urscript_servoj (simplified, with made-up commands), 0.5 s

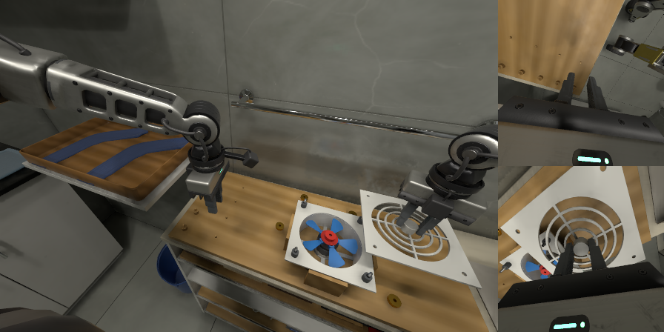R joints 99 45 -109 93 -85 77 -115, 480 -227 953, 0 0 -100, -32 -95 0, 27. L joints 118 50 -127 122 -82 69 161, 370 208 970, 0 0 -100, -99 -12 0, 24. Torso joints 443. Base. Camera 120 30 1327, 73 27 -63, 35 -94 0
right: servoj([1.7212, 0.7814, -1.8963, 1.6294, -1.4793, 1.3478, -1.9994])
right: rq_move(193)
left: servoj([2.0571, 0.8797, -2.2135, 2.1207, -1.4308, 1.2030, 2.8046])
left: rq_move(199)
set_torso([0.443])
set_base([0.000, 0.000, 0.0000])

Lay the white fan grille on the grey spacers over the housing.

right: servoj([1.7025, 0.5254, -1.8591, 1.7133, -1.4880, 1.3371, -1.6592])
right: rq_move(217)
left: servoj([2.0531, 0.8794, -2.2161, 2.1211, -1.4365, 1.1982, 2.8062])
set_torso([0.445])
set_base([0.000, 0.000, -0.0001])
